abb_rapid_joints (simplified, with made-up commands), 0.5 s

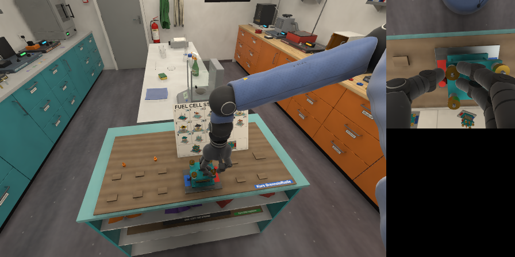R joints 103 35 -113 133 -72 -3 97, 542 -128 136, 1 0 -100, 2 100 0, 18, tips 0 -21 176, 15 19 178, -15 20 178. Torso joints 774. Base. Head -4 42. Camera 140 -11 756, 74 -4 -67, -6 -100 0
MoveAbsJ [103.0,34.8,-112.7,132.7,-72.1,-3.3,96.8], v10, fine, tool0;
g_MoveTo 18.0;
Set_thumb [0.0,-21.1,175.8];
Set_index [15.2,19.0,177.5];
Set_middle [-15.2,19.8,177.9];
Set_torso [773.5];
Set_base [0.0,0.0,0.0];
Set_head [-3.6,42.0];

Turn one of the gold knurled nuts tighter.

MoveAbsJ [106.4,34.2,-112.9,133.3,-71.5,-0.2,45.1], v60, fine, tool0;
g_MoveTo 22.5;
Set_thumb [0.0,-23.0,176.5];
Set_index [15.2,21.6,177.9];
Set_middle [-15.2,22.0,177.6];
Set_torso [774.3];
Set_head [-3.8,42.0];
